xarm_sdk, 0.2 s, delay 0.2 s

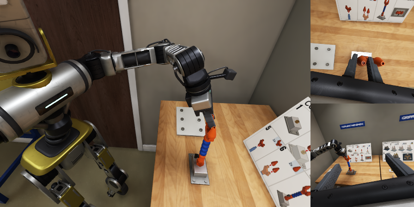R 237 -291 507, 82 56 -10, 57 -82 9, 110. L 542 199 261, 42 11 -90, 25 -97 0, 24. Base. Camera 555 -197 624, -36 68 -64, 89 46 -1
right.set_servo_cartesian([236.6, -290.8, 507.1, 138.0, -82.2, 76.6])
right.set_gripper_position(850)
left.set_servo_cartesian([542.3, 199.4, 261.1, -180.0, -25.9, 14.8])
left.set_gripper_position(188)
base.move(0.0, 0.0, 0.0)

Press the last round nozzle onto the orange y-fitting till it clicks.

right.set_servo_cartesian([236.7, -290.9, 507.1, 138.0, -82.2, 76.5])
left.set_servo_cartesian([542.2, 199.7, 247.3, -180.0, -25.9, 14.8])
left.set_gripper_position(2)
base.move(-0.1, -0.1, 0.0)
